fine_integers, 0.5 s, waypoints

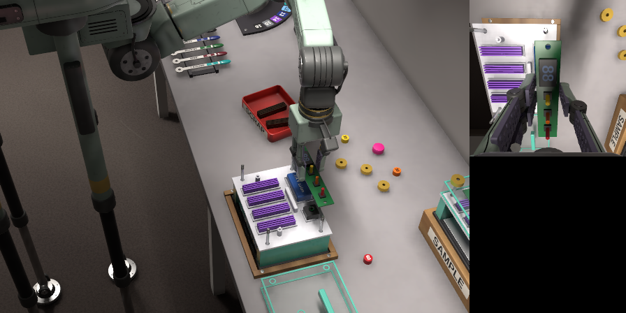R 506 -369 163, 1 0 -100, 100 0 1, 31. Base. Camera 110 -1181 1135, 20 66 -73, 96 -28 0
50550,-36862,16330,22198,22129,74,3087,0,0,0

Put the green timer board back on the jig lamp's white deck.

42296,-36228,14439,22263,22155,64,2135,4,1,-1
